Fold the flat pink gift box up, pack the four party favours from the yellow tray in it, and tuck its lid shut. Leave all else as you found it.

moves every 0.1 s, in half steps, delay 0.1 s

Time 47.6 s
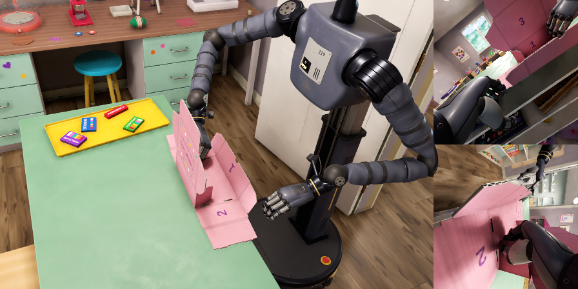C540 R495746516454577456570500428000t522547620i520560625m504553622r488554622l472556609e510681626 L564745462462592495588537530057t515489624i521417625m504417625r488417621l472415609e682699478

hold
hold
L497502497
hold
L497502497
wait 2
L490504504t500501500i500499500m500499500r500499500l500499500
L481506512
L473510518500502500500
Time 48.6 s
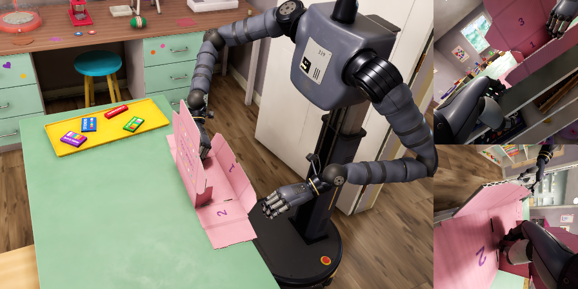C540 R495746516454577456570500428000t522547620i520560625m504553622r488554622l472556609e510681626 L563746463462593495588537530057t515489624i521417625m504417625r488416621l472414609e682700478

L469510522
L472510519
L474508512
L462500496504500499500
L444492482507498499500
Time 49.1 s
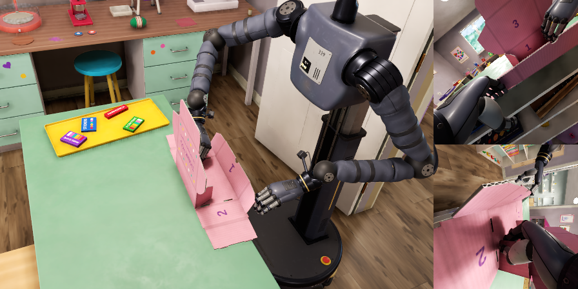C540 R495746516454577456570501428000t522547620i520560625m504553622r488554622l472556609e510681626 L557747467462592495588538530058t515490624i521417625m503416625r488416621l472414609e676706483

L436492482507498496500
L437494489505500493500
L442492500502500493500
L442490513503500495500
L449488526503500495500
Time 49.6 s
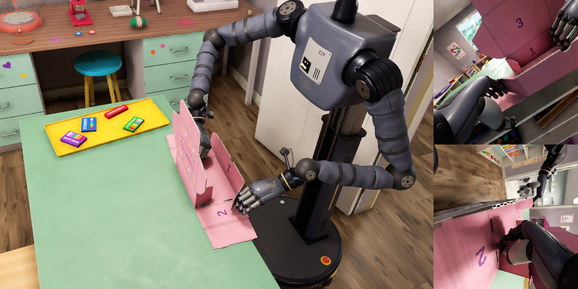C540 R495746516454577456570500428000t522547620i520560625m504553622r488554622l472556609e510681626 L542744466466594499589533533058t515490624i521418625m504416625r488416621l472414609e661714477

L457486535502500493500t500497500i500502500m500503500r500503500l500503500
L469486538506502495500t500494500i500503500m500501500
L475490532507502496500t501488500i500506500m500503500r500506500l500505500
L480494523507502496500t501482498i500508499m500505499r500504500
L483496515505500496500t501485498i500508499m500506499r500505500l500505500
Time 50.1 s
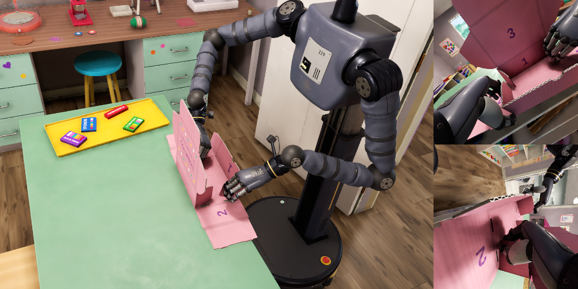C540 R495746516454577456570500428000t522547620i520560625m504553622r488554622l472556609e510681626 L533741476470595503590527533047t514483624i521423625m504419625r488420622l472418609e648720481

L483494517503500497500t503482496i500508499m500506499r500505500l500505500
L483494523503500497500m500503500
L484492524503500497500t506481497i500508499m500505500r500506500l500506500
L485492519502500496500t507483497i500508499m500505500r500506500l501506500
L489492515503500495500t506484497i500507499m500506500r500506500l501506500
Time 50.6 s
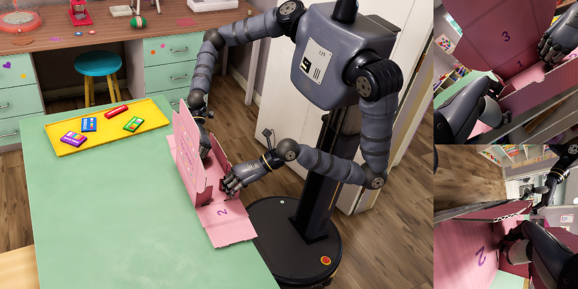C540 R495746516454577456570500428000t522547620i520560625m504552622r488554622l472556609e510681626 L531739481474596505591523534029t509474623i520432624m504427624r488428622l472426609e643722484

L492490515t508484496i500507498m500505499r500505500l500505500
L493492514t507484496i500506498m500505499r500504500l500504500
L495494512i500505499r500504500l500504500
L495496510t506487497i500504500m500503500
L497498508t504490497i500504499m500502500r500503500l500503500
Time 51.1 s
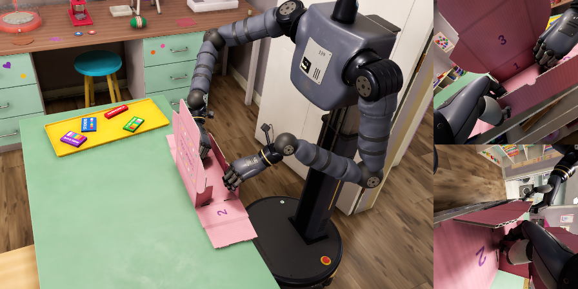C540 R495746516454577456570500428000t522547620i520560625m504552622r488554622l472556609e510681626 L531738485476597506592521534012t512464621i520439623m504434623r488435622l472433609e641723486

L497500508t503491498i500505499m500503500r500503500l500503500
L498498507t502491498i500505499m500503500l500503500
L498498507r500502500
L499500508t503490497i500506499m500503500r500502500l500502500
Lt503489497i500507498m500503500r500503500l500503500
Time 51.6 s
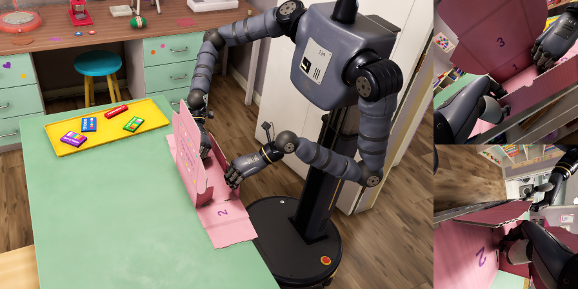C540 R495746516455578456570500428000t522547620i520560625m504552622r488554622l472556609e510681626 L532737486476597505592521534007t511462622i520441624m504438623r488439622l472437609e641723487

Lt503492498i500505499m500502500r500502500l500502500
L493502501502498499500t501497499i500502499m500499500r500499500l500499500e495500491
L489504499502496499500t500499500i500500499e492500488
L489504496502494499500t501501500i500499500m500497500r500497500l500497500
L489504494500494500500t501499500i501500500m500499500r500499500l500499500
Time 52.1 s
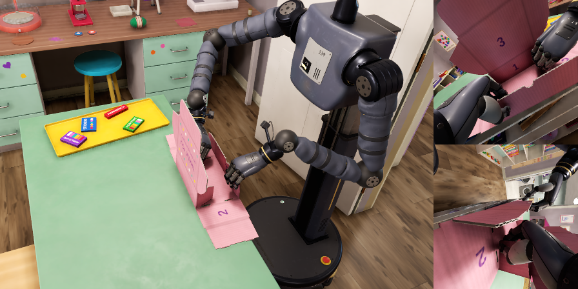C540 R495746516455578456570500428000t522547620i520560625m504552622r488554622l472556609e510681626 L532737486476597505591520536008t510463622i520441624m504439623r488439622l472438609e641723487

L489506491501494502500t502500499i500499500m500498500r500498500l500498500e496502498
L491506489501494502500t502501499i500497500m500496500r500496500l500497500e496500490
L494506487500492500500t504510501i500490501m500492501r500490500l500490500e496500495
L494508487499492498500t504509501i500493501m500496501r500494500l500493500
L494508487502492499500t505516501i501491501m500492501r500491500l500490500
